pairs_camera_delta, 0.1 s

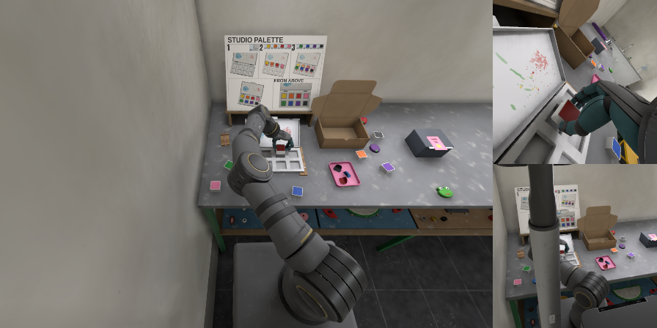R 151 -72 885, 0 59 81, 100 -1 0, 33, tips 13 14 104, 18 60 105, 3 60 105. Base. Head -1 54. Camera 731, 0 -59 -81

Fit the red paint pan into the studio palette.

position x=+1 y=+5 z=+5 rotation rx=+0.0 ry=-0.7 rz=-0.1 grip=-15 thumb thumb_x=+2 thumb_y=+19 thumb_z=-4 index index_x=+0 index_y=-12 index_z=-3 middle middle_x=+0 middle_y=-7 middle_z=-3 | base forward=+0 left=+0 turn_left=+0.0
